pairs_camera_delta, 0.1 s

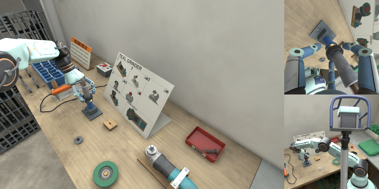R -298 7 805, 36 82 45, 80 -2 -60, 65, tips 0 -40 146, 36 20 147, -35 20 146. Base. Camera 664, 1 -75 -66

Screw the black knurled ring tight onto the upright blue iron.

position x=-1 y=+3 z=-4 rotation rx=+0.3 ry=-15.2 rz=-13.3 grip=+1 thumb thumb_x=+0 thumb_y=+0 thumb_z=+0 index index_x=-1 index_y=+0 index_z=+0 middle middle_x=+0 middle_y=+0 middle_z=+0 | base forward=+0 left=+0 turn_left=+0.0
